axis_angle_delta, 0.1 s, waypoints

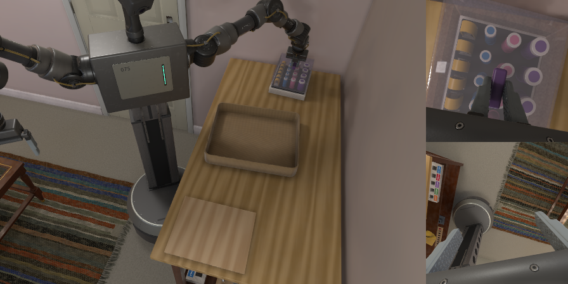R 430 -427 472, 0 0 -100, 0 -100 0, 110. L -166 872 141, -27 21 -94, 60 80 0, 18. Base. Camera 1152 -30 1194, -63 19 -75, 29 96 1

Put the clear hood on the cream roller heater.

right position: 0.1 0.0 -0.1
left position: 0.1 -0.1 -1.1; rotation: 0.78 0.63 -0.03 0.1; gripper: 0.8
base: 0.0 -0.1 0.0
